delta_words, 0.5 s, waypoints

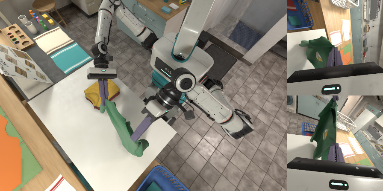R -143 633 262, 13 41 -90, -86 -41 -30, 3. L 5 521 89, -52 68 -52, -50 -74 -46, 2. Base. Camera 980, 6 90 44, 100 -7 0

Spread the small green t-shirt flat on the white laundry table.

R left 11 up 37 away 9 tipaway 7 cw 4 tipleft 18 open 3 L right 6 down 4 tipaway 0 open 1
